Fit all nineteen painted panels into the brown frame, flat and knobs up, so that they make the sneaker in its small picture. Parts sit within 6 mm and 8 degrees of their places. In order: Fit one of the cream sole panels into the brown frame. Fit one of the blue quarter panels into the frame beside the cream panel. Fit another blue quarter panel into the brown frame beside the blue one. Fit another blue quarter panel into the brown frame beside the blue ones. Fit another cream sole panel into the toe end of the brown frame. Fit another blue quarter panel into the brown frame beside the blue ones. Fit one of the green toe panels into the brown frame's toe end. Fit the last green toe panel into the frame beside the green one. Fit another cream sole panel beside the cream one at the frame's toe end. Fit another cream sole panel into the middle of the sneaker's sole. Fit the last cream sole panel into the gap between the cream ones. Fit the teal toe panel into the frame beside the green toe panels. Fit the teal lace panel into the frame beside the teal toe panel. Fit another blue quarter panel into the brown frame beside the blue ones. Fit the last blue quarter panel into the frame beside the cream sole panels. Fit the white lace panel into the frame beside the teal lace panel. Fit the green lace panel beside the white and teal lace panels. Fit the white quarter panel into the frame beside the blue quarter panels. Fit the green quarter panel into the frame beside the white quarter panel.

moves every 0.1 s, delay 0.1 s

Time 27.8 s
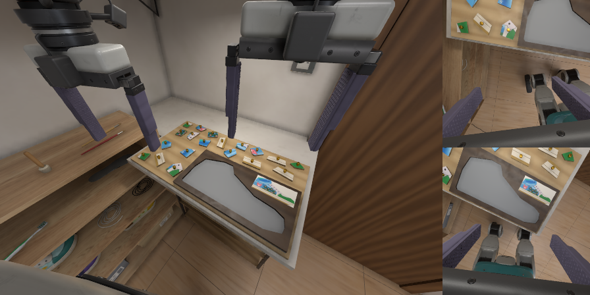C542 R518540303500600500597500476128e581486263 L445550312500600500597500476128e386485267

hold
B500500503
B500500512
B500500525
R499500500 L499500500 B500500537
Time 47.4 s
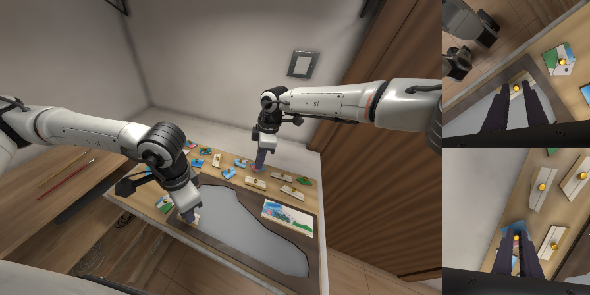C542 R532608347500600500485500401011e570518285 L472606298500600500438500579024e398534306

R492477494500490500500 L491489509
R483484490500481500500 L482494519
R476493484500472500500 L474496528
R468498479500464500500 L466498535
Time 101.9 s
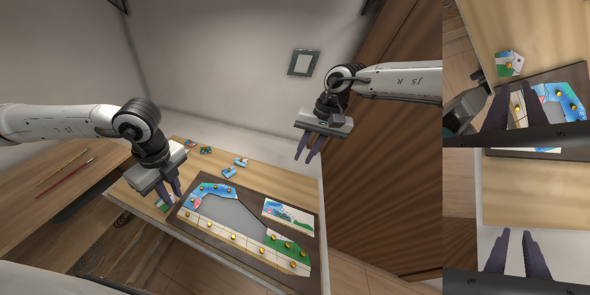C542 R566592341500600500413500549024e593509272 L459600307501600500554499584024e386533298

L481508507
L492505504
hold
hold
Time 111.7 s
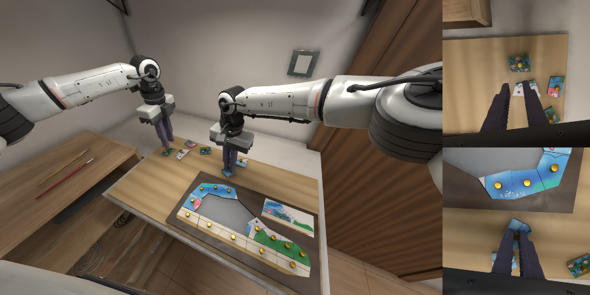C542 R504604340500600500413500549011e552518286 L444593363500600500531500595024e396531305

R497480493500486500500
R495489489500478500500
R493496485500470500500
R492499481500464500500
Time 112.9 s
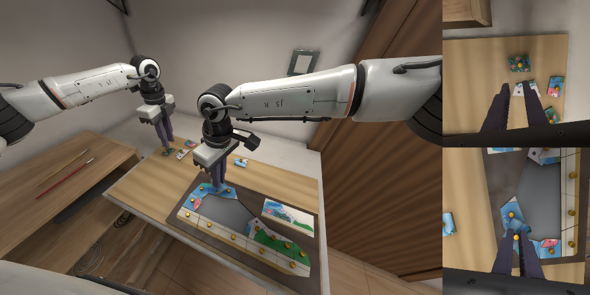C542 R494597318500600501444500417011e559512285 L444593363500600500531500595024e396531305

R491500481499462500500
R492500483500467500500
R494503487500475500500
R497507492500484500500
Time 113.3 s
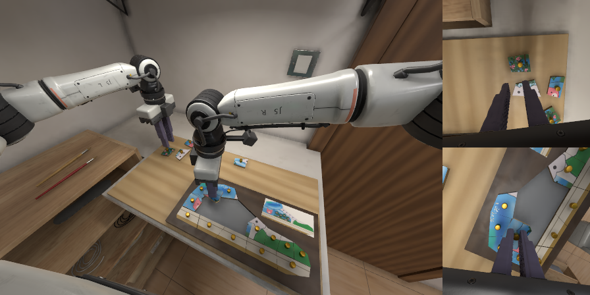C542 R490597310500600500495500400011e559513285 L444593363500600500531500595024e396531305

R498512495499491500500
R499515498
R500512500
hold
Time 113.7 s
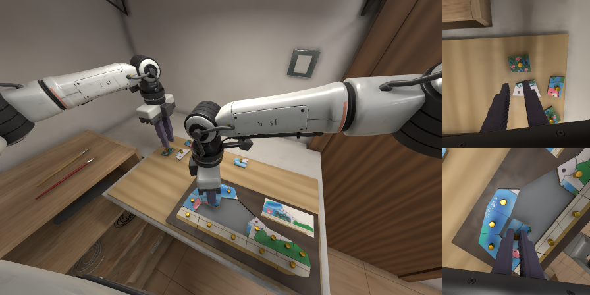C542 R489603309500600499506499400011e558516286 L444593363500600500531500595024e396531305

R500501500501500500500
hold
hold
R500503502500503500500
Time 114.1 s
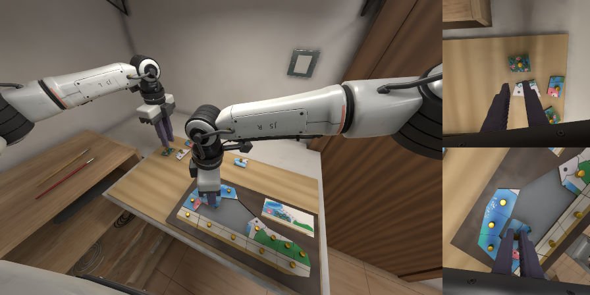C542 R489603309500600500506500400011e558516286 L444593363500600500531500595024e396531305

R499506504500505500500
R498506504500504500500
R499504504
R500503502
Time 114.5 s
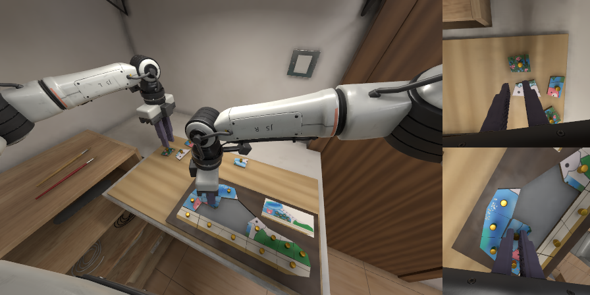C542 R489606310500600500501500400011e557517286 L444593363500600500531500595024e396531305

R500502501500500500513
R500501500
hold
hold
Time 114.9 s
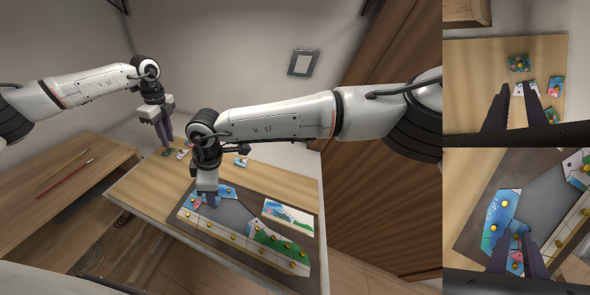C542 R489606311500600500501500400024e557518286 L444593363500600500531500595024e396531305

R500499500 L503502503500498500500
R500492500 L516509518500484500500
R501485501 L529517535499468500500
R505486503 L535521541499462500500
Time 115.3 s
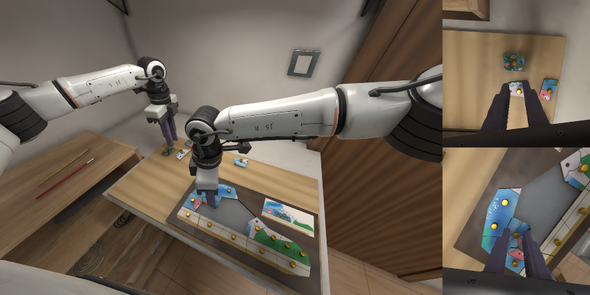C542 R489604311500600500501500400024e557517286 L449596368500600500515500599024e400532308

R509489506 L534520539501464500500
R519492511 L522513525502476500500
R530495518 L509505510
R540498525 L501500503501498500500
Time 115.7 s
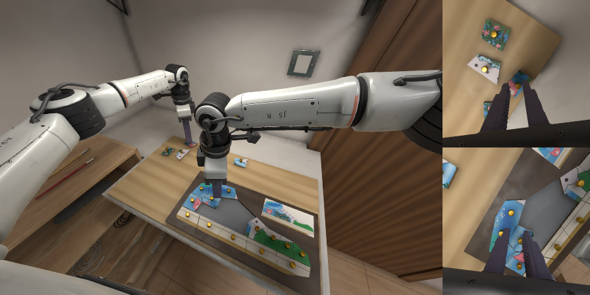C542 R493600314500600500501500400024e561515285 L460602381500600499473501596024e423535316

R546500529
R549500531e528503494 L501500500
R550500531500500500500e524502494
R550500531
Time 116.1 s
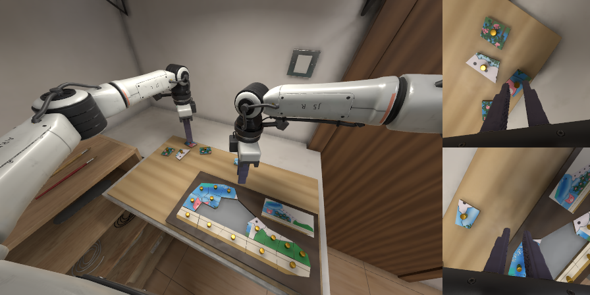C542 R516599328500600500501500400024e573517284 L460603381500600500472500596024e423535316

R550500530
R550500531
R549500531
R544497528
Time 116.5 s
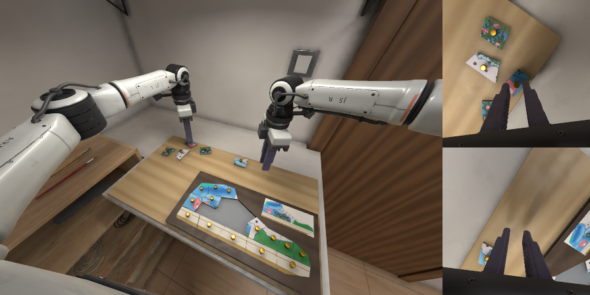C542 R535599340499600500501500400024e582520282 L460603381500600500472500596024e423535316

R538493523
R527488517
R517484511
R508487506
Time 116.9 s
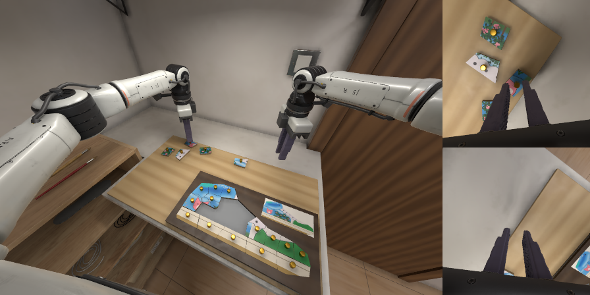C542 R552595350499600500501500400024e583522282 L460603381500600500472500596024e423535316

hold
hold
hold
L500507501
L500514501
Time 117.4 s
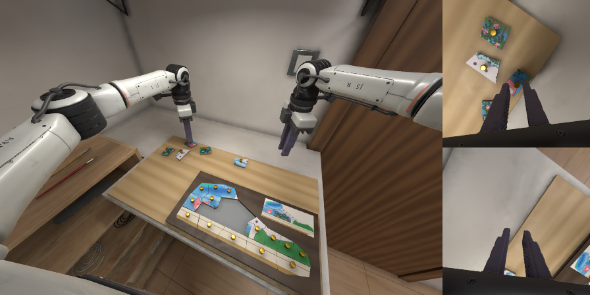C542 R554593351500600500501500400024e582521282 L460603381500600500472500596024e423535316

L500514501
L500509501501500500476
L500504500
hold
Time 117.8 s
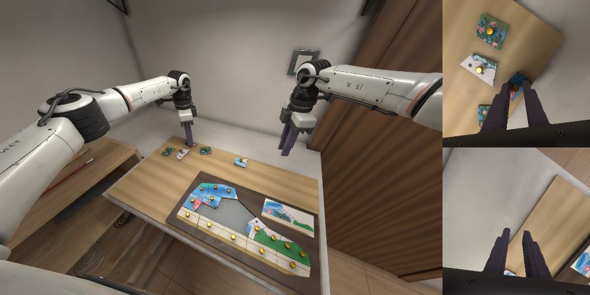C542 R554593351500600500501500400024e582521282 L460607382500600500472500596024e424537316

hold
hold
hold
L500499500
L500492500
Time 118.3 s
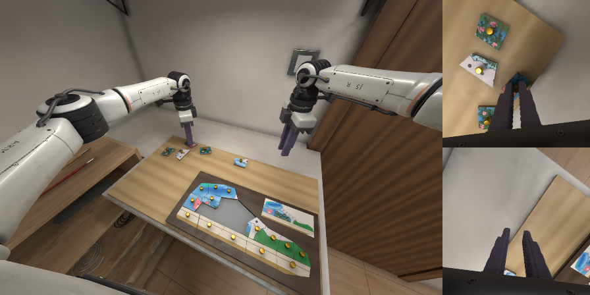C542 R554593351500600500501500400024e582521282 L460608382500600501472499596011e423538316

L501484499
L502478495500504500500
L504477490499510500500
L508484481499519500500
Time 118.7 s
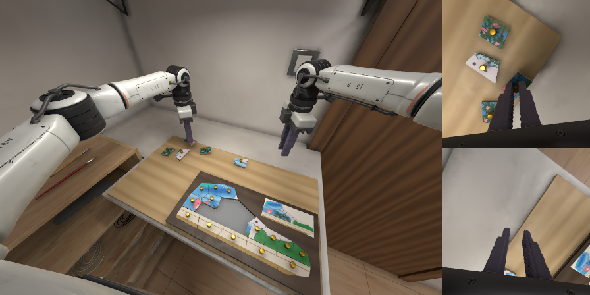C542 R554593351500600500501500400024e582521282 L461602381500600501474499597010e422535316

L512493473500528500500e482494496
L515498464500536501500e481495495
L518499459499541500500e483497495
L519501457499543500500
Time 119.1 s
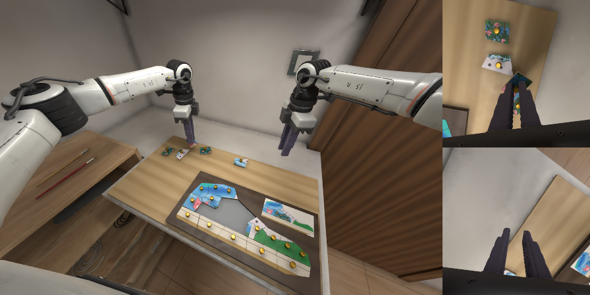C542 R554593351500600500501500400024e582521282 L466597370500600501514499599010e415531314

L519501456499544500500
L519501456499544501500
L519500457498544501500
L519500457498543500500
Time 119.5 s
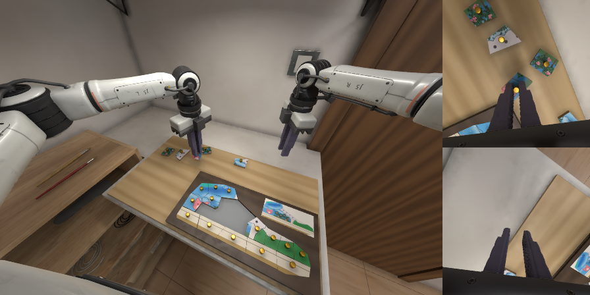C542 R554593351500600500501500400024e582521282 L474598351500600502573499569010e409532312

L519500456499543500500
L519500456499544500500
L519501457499544500500
L519501457499543500500e512498504
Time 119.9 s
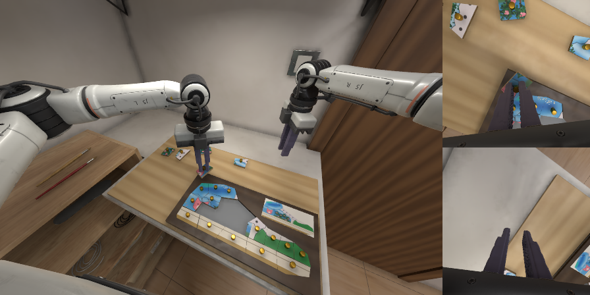C542 R554593351500600500501500400024e582521282 L481597334500600501599500517010e410532312

L519500457499543500500e513495504
L519500457499543500500e517498505
L518500458500542500500
L517499463500538500500
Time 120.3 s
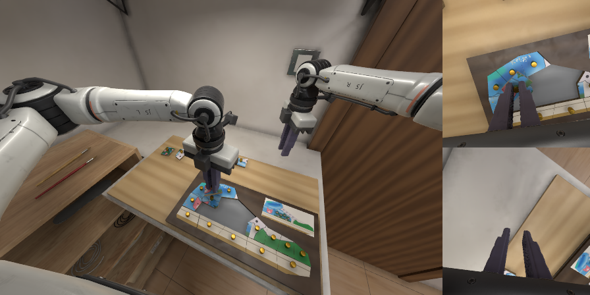C542 R554593351500600500501500400024e582521282 L491597313500600500584500445010e416531314

L514501468499532500500
L510505478499522500500
L506510487499513500500
L502513494500506500500
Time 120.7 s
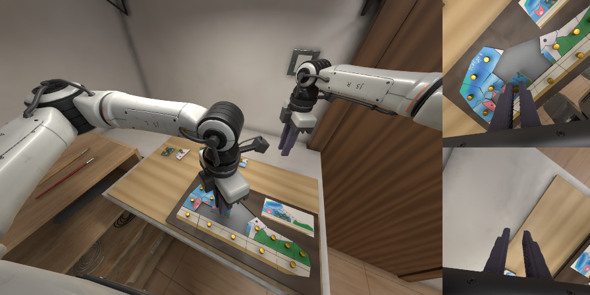C542 R554593351500600500501500400024e582521282 L497598299500600500548500412010e424532316

L500514498
L500509500
hold
hold
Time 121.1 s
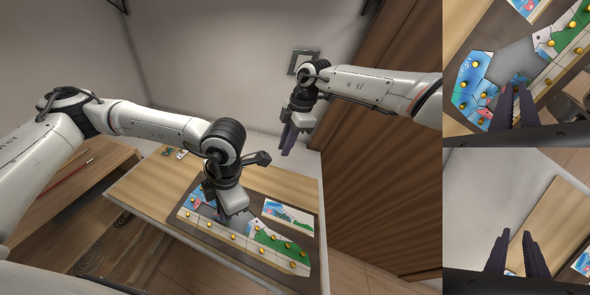C542 R554593351500600500501500400024e582521282 L498603297500600500543500410010e425535316

hold
L499503499499499500500
L498506499499498500500
L497506499
L497504499
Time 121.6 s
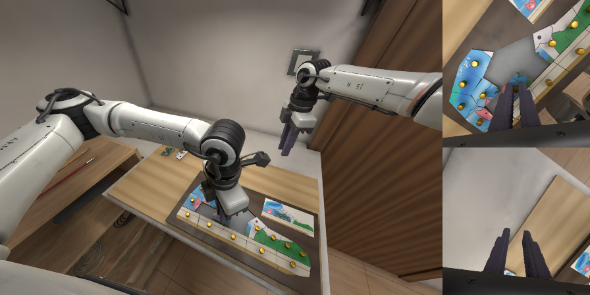C542 R554593351500600500501500400024e582521282 L497605297500600500545500411010e425536316

L495502500
L493501502
L491500504
L488500506
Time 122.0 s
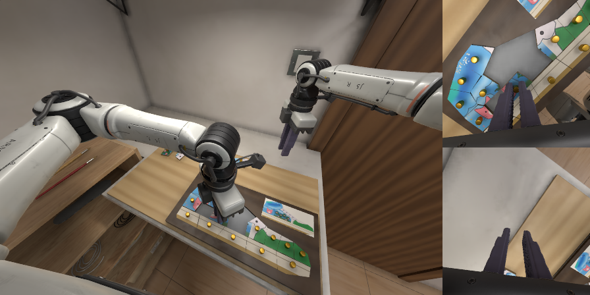C542 R554593351500600500501500400024e582521282 L495606297500600500545500411010e422536316

L486500506
L485500507
L485499507
L486499506
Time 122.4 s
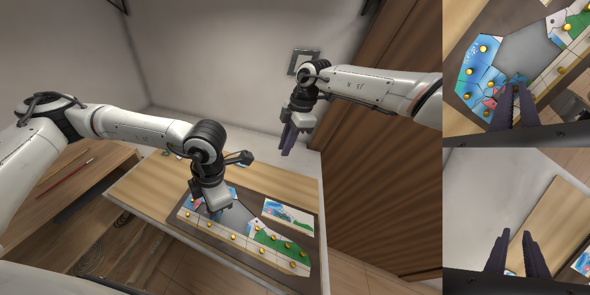C542 R554593351500600500501500400024e582521282 L490606299500600500545499411010e415537314

L490500504
L494500503
L497501502
L499502501500500500514
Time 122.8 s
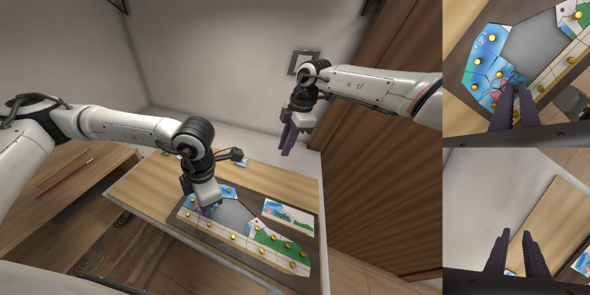C542 R554593351500600500501500400024e582521282 L485606302500600500545500411010e410536312

hold
hold
hold
L500499499
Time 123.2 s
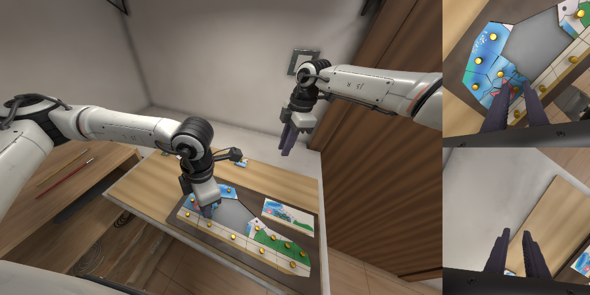C542 R554593351500600500501500400024e582521282 L484606302500600500545500411024e410537312

L500492499
L500485501500499500500
L498485505500496500500
L495490511500492500500
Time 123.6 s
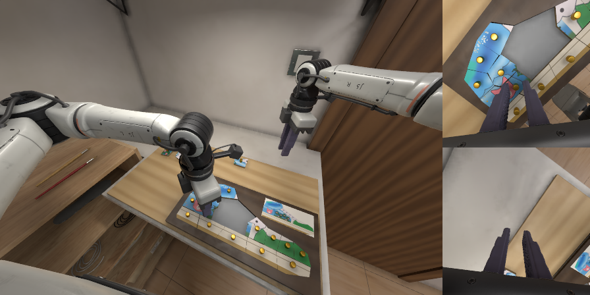C542 R554593351500600500501500400024e582521282 L484603302500600500546500411024e410535312

L490493522500484500500e489493495
L485496531500476500500
L481498540500470500500
L477500546500466500500
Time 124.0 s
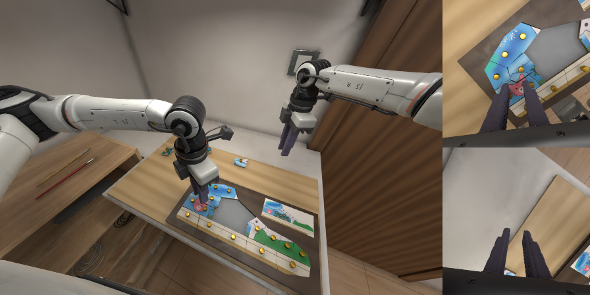C542 R554593351500600500501500400024e582521282 L480600311500600500565499424024e405533310

L476500549500464500500
L477500549500463501500
L477500548501463501500
L477501548501464501500
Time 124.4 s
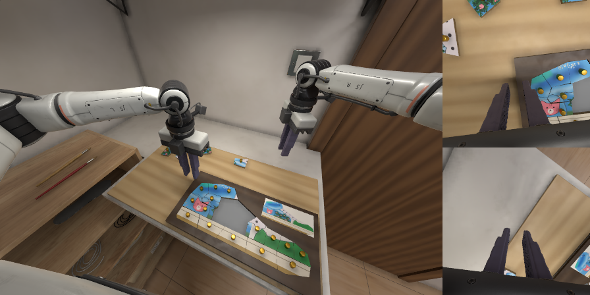C542 R554593351500600500501500400024e582521282 L470599332500600499595499469024e399534307

L476500548501464500500
Re500500500 L477500547501465500500e505497503
L480502543501468500500
L484504536501473500500
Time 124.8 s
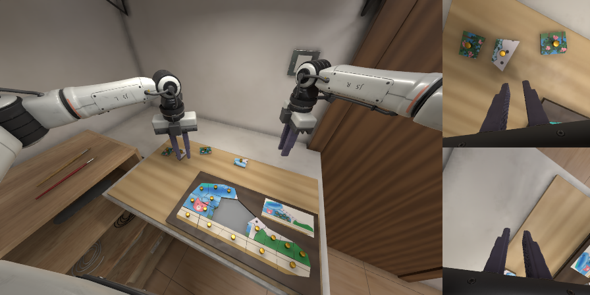C542 R554593351500600500501500400024e582521282 L460600350500600499598500517024e400534308

L489507525501482501500
L494508515501489501500
L498505507501495500500
hold
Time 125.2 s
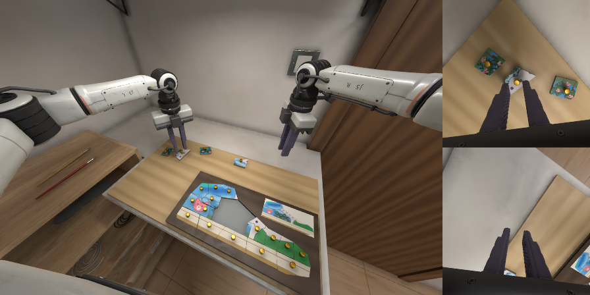C542 R554593351500600500501500400024e582521282 L454602364500600499586501551024e403535309

hold
hold
L500507501
L500513501501500500500
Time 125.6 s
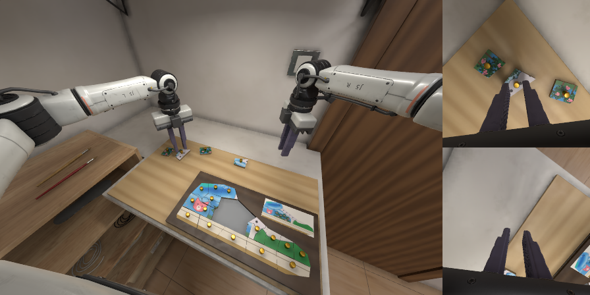C542 R554593351500600500501500400024e582521282 L454603365500600500585500553024e403535309

L500514500
L500510499500500500476
hold
hold
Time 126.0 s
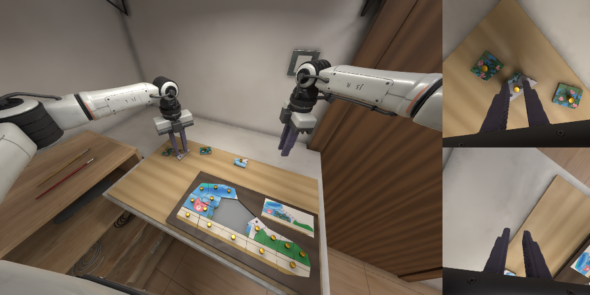C542 R554593351500600500501500400024e582521282 L453608365500600500585500553024e403537309

hold
hold
hold
L500499500
L500492500
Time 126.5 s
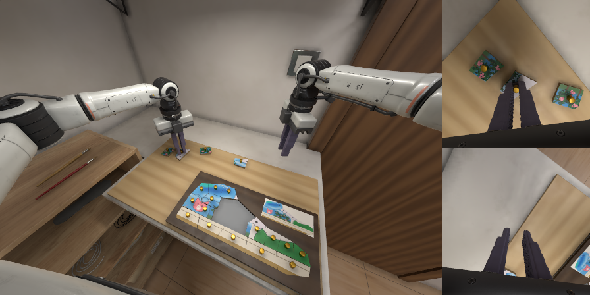C542 R554593351500600500501500400024e582521282 L454608365500600500585500553011e403537309

L501484500
L504478496500498500500
L509477490500495500500
L516484481500490500500
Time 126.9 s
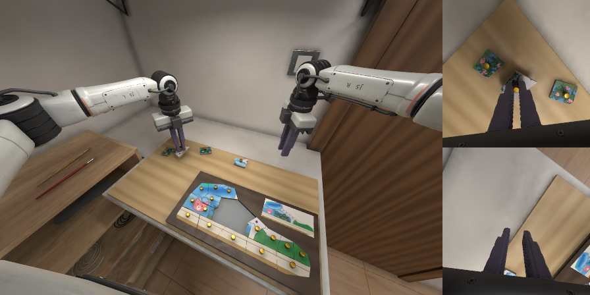C542 R554593351500600500501500400024e582521282 L454602364500600500584500554011e403535309

L524493473500485500500
L532498465499481500500
L537500460499478500500e509497504
L538500458499477500500e512494505
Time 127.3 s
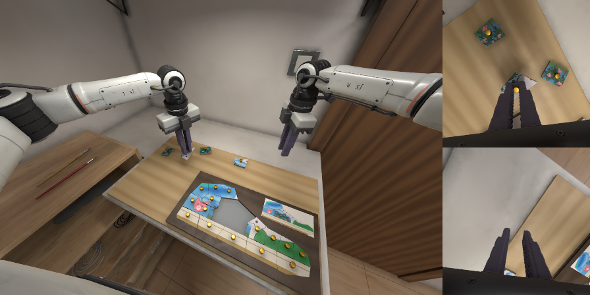C542 R554593351500600500501500400024e582521282 L465598353500600501571500571011e403533309

L538500458499476499500e515495506
L538500458500476499500e518498507
L538500458500476500500
L539500458499476499500
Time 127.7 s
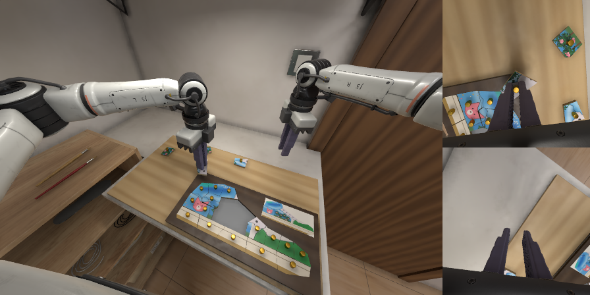C542 R554593351500600500501500400024e582521282 L482597335500600501542499591011e410531312

L539500457499476499500
L538500457499477499500
L537499459500477499500
L533500464500479500500
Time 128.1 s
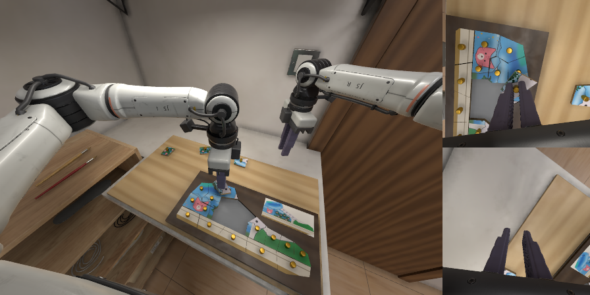C542 R554593351500600500501500400024e582521282 L499597316500600500507500600011e424530316

L528501469500483500500
L520505478499488499500
L512509487499492499500
L505513495
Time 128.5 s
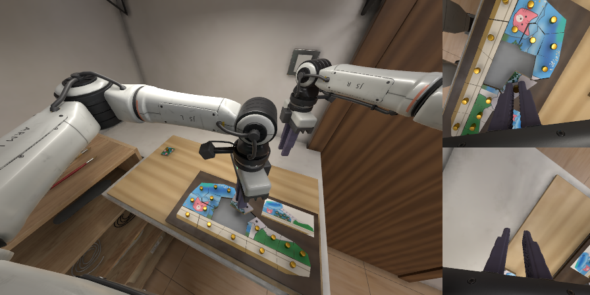C542 R554593351500600500501500400024e582521282 L511598302499600501481499598011e438529317

L501514499
L500509500
L500503500
hold
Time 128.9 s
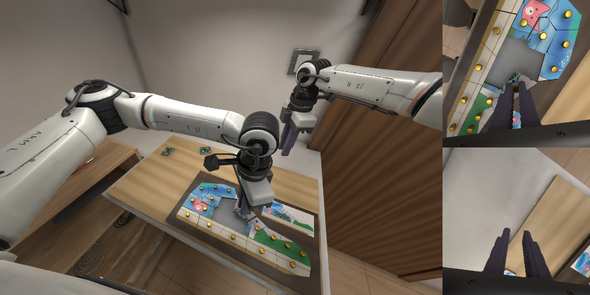C542 R554593351500600500501500400024e582521282 L512603301500600500478500598011e439532317

hold
L500503500
L500506500501499500500
L502506500
L503504500
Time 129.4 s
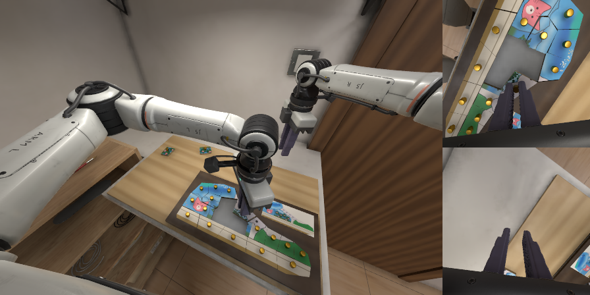C542 R554593351500600500501500400024e582521282 L512604301500600500477500597011e439533317

L502503501
L501503501500500500514
hold
L500500500
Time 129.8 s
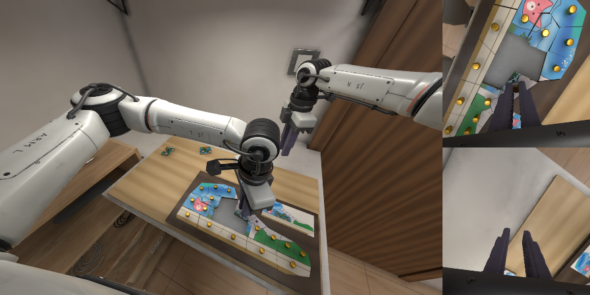C542 R554593351500600500501500400024e582521282 L513606301500600501477499597011e440533317

hold
L500499500
L500492500
L499485501
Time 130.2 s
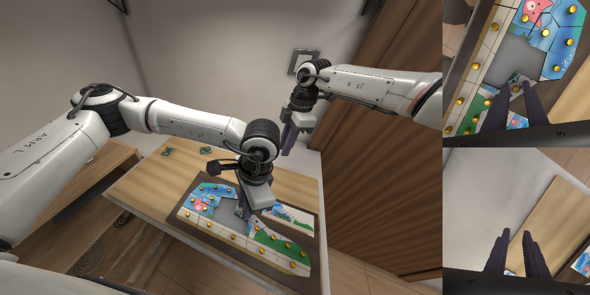C542 R554593351500600500501500400024e582521282 L513606301500600501477499597025e440533317

L495485504500501500500
L490489508
L481494517500502500500
L472496525500504500500
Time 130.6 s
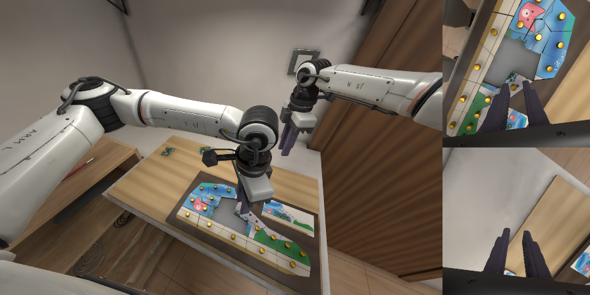C542 R554593351500600500501500400024e582521282 L511600303500600501478499598025e437531317

L464498532499505500500
L460499537500506500500e458500494
L458500539500506500500e458499491
L457501539500506500500e461500489
